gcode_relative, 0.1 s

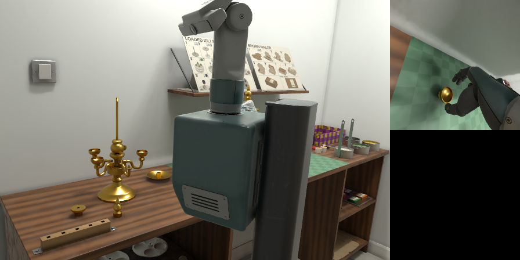R 491 -747 62, -18 -15 -97, 64 -77 0, 58, tips 15 10 124, 24 83 125, 7 83 125, -10 40 66, -21 39 59. Base. Camera -235 632 534, 48 -85 -21, -86 -50 5

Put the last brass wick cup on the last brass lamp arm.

G91 G1 X-0.6 Y0.2 Z-3.3 A0.0 B0.0 C0.0 S58.4
